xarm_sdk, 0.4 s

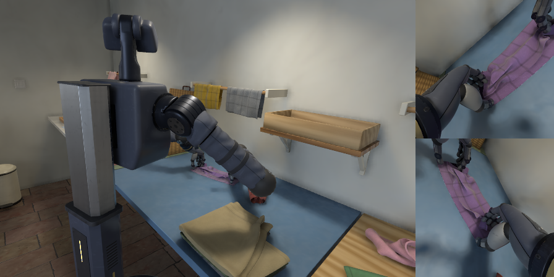R 533 -186 28, 4 2 -100, 86 51 4, 42, tips 15 18 124, 21 75 125, 4 76 125, -13 76 122, -28 78 109. L 556 46 28, 5 -1 -100, -97 25 -5, 42, tips 15 -18 125, 21 -75 126, 4 -75 125, -13 -76 122, -28 -78 109. Base. Camera -486 -649 556, 82 50 -27, 53 -84 5
right.set_servo_cartesian([533.1, -186.3, 27.8, 177.5, 0.2, 121.0])
right.set_gripper_position(373)
right.move_thumb(15.4, 18.4, 124.0)
right.move_index(20.9, 75.2, 125.0)
right.move_middle(4.0, 75.8, 125.2)
right.move_ring(-12.6, 75.6, 121.8)
right.move_little(-27.9, 77.9, 109.2)
left.set_servo_cartesian([555.9, 45.6, 28.1, -177.2, 0.3, -104.6])
left.set_gripper_position(376)
left.move_thumb(14.9, -18.0, 124.6)
left.move_index(21.2, -75.5, 125.7)
left.move_middle(3.8, -75.4, 125.2)
left.move_ring(-12.7, -75.6, 121.6)
left.move_little(-27.6, -77.5, 109.2)
base.move(0.0, 0.0, 0.0)

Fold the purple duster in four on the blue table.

right.set_servo_cartesian([535.0, -175.4, 62.3, 177.6, 0.0, 129.0])
right.set_gripper_position(376)
right.move_thumb(15.5, 17.4, 124.2)
right.move_index(20.8, 75.7, 125.0)
right.move_middle(4.2, 76.3, 125.8)
right.move_little(-27.8, 78.1, 109.2)
left.set_servo_cartesian([550.4, 64.5, 73.6, -174.8, 0.2, -110.2])
left.set_gripper_position(377)
left.move_thumb(14.8, -17.7, 124.3)
left.move_index(21.1, -76.0, 125.4)
left.move_middle(3.8, -75.5, 125.1)
left.move_ring(-12.7, -75.7, 121.6)
left.move_little(-27.5, -77.7, 109.1)
base.move(0.1, 0.0, 0.0)
